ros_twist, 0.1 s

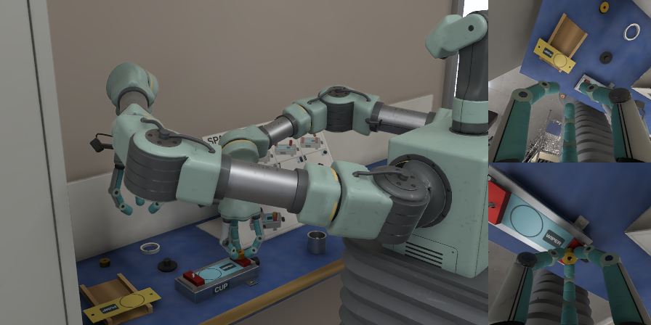R 453 155 58, -1 0 -100, 3 -100 0, 18, tips 0 -17 146, 15 8 146, -15 8 146. L 513 372 220, 0 0 -100, 82 -57 0, 37, tips 0 26 146, 23 -13 146, -23 -13 147. Base. Camera -401 982 672, 67 -67 -32, -70 -71 -1

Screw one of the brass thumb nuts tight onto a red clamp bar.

right_twist: {linear: {x: -0.007, y: 0.001, z: -0.001}, angular: {x: -0.04, y: -0.06, z: -2.08}}
right_gripper: {position: 0.003}
right_thumb: {thumb_x: 0.000, thumb_y: 0.000, thumb_z: 0.000}
right_index: {index_x: 0.000, index_y: 0.000, index_z: 0.000}
right_middle: {middle_x: 0.000, middle_y: 0.000, middle_z: 0.000}
left_twist: {linear: {x: 0.000, y: 0.000, z: 0.000}, angular: {x: 0.00, y: 0.00, z: 0.00}}
left_gripper: {position: 0.038}
left_thumb: {thumb_x: 0.000, thumb_y: 0.000, thumb_z: 0.000}
left_index: {index_x: 0.000, index_y: 0.000, index_z: 0.000}
left_middle: {middle_x: 0.000, middle_y: 0.000, middle_z: 0.000}
cmd_vel: {linear: {x: 0.000, y: 0.000}, angular: {z: 0.00}}
